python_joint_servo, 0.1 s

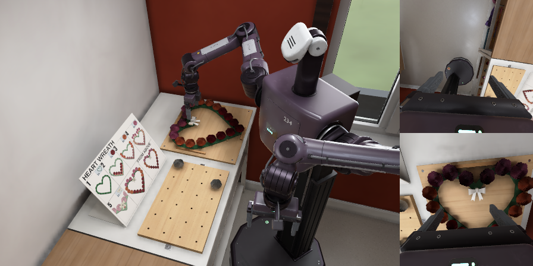R joints 71 125 -96 106 -66 4 -60, 163 -599 138, 0 -1 -100, -74 -67 1, 110. L joints 165 50 -141 125 -78 42 -165, 371 256 385, 0 0 -100, 72 -70 0, 110. Torso joints 803. Base. Camera 768 614 1213, -34 -65 -67, -87 50 -4
right.servo_j([1.234, 2.177, -1.668, 1.858, -1.153, 0.070, -1.046])
right.gripper.move(0.110)
left.servo_j([2.881, 0.864, -2.460, 2.186, -1.369, 0.728, -2.882])
left.gripper.move(0.110)
torso.move(0.803)
base.move(0.000, 0.000, 0.000)

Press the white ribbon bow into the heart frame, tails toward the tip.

right.servo_j([1.251, 2.188, -1.646, 2.027, -1.189, 0.016, -0.898])
left.servo_j([2.881, 0.862, -2.458, 2.185, -1.370, 0.730, -2.882])
torso.move(0.802)
